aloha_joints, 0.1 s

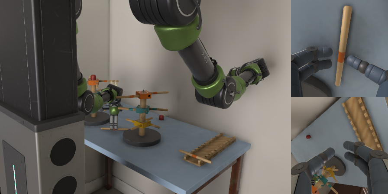R joints -1 43 60 64 -72 111, 776 -56 264, 20 45 -87, -35 -80 -49, 16, tips 0 -17 146, 12 15 146, -12 16 147. L joints 25 11 79 -15 -52 -155, 540 461 13, 0 0 -100, 71 70 0, 23, tips 0 21 129, 12 -19 130, -12 -19 130. Torso joints 678. Base. Camera -398 -612 582, 72 65 -26, 68 -73 4
[0.439, 0.186, 1.377, -0.270, -0.908, -2.710, 0.18, 0.000, 0.021, 0.129, 0.012, -0.019, 0.130, -0.012, -0.019, 0.130, -0.011, 0.743, 1.042, 1.114, -1.264, 1.930, 0.12, 0.000, -0.017, 0.146, 0.012, 0.015, 0.146, -0.012, 0.016, 0.147, 0.678, 0.000, 0.000, 0.000]

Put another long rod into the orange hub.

[0.443, 0.201, 1.335, -0.267, -0.879, -2.717, 0.18, 0.000, 0.021, 0.129, 0.012, -0.019, 0.130, -0.012, -0.019, 0.130, -0.011, 0.743, 1.041, 1.114, -1.264, 1.930, 0.13, 0.000, -0.017, 0.146, 0.012, 0.016, 0.147, -0.012, 0.016, 0.147, 0.678, 0.000, 0.000, 0.000]
